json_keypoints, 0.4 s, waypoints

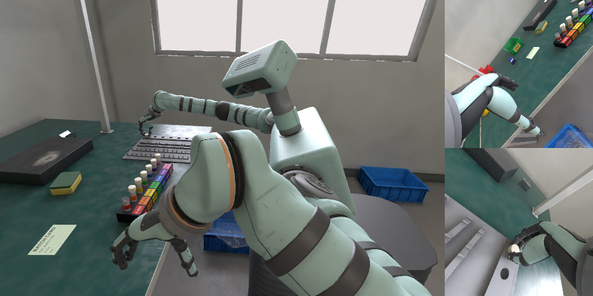R 796 -358 29, 0 0 -100, 100 -9 0, 14, tips 13 27 105, 21 53 106, 5 53 105. L 355 434 194, 0 0 -100, -100 0 0, 81, tips 13 10 103, 18 -89 104, 3 -90 105. Base. Camera 224 648 494, 17 -88 -44, -98 -19 1
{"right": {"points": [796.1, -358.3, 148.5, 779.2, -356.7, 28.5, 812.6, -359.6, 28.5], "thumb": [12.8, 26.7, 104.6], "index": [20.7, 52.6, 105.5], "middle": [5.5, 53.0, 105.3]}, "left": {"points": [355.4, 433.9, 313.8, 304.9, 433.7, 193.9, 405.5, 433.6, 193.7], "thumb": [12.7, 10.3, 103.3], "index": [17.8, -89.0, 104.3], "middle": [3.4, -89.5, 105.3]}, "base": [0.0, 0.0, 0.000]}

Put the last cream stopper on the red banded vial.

{"right": {"points": [795.1, -355.6, 161.2, 785.2, -354.8, 41.1, 805.5, -356.5, 41.2], "thumb": [14.4, 40.4, 100.3], "index": [18.5, 44.6, 103.4], "middle": [5.4, 45.9, 102.3]}, "left": {"points": [355.5, 433.7, 313.8, 305.0, 433.6, 193.9, 405.6, 433.5, 193.7]}, "base": [0.1, -0.1, 0.000]}
